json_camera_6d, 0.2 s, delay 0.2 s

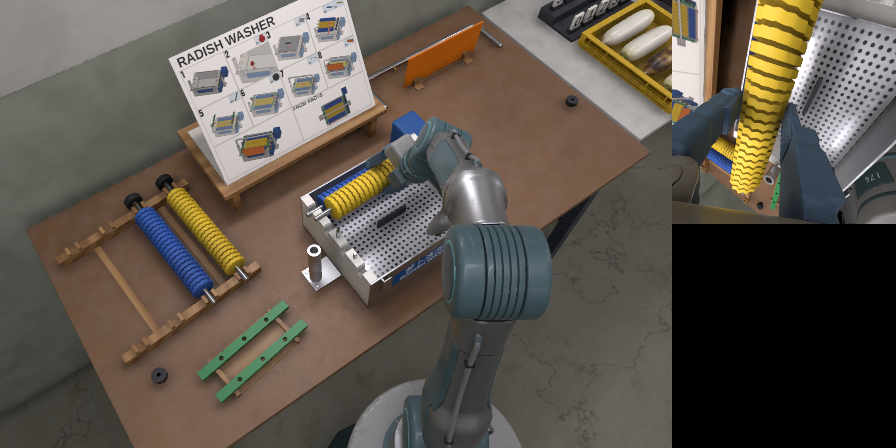R 112 -80 1203, -27 22 94, 57 82 -3, 50. Base. Camera 1172, 0 -52 -86
{"arm": {"position": [0.112, -0.080, 1.203], "rotation": [0.780, -0.523, 0.344, 0.565, 0.825, -0.026], "gripper": 0.050}, "base": [0.000, 0.000, 0.000]}

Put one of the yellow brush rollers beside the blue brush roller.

{"arm": {"position": [0.144, -0.080, 1.224], "rotation": [0.815, -0.492, 0.307, 0.527, 0.849, -0.038], "gripper": 0.041}, "base": [0.000, 0.000, 0.000]}
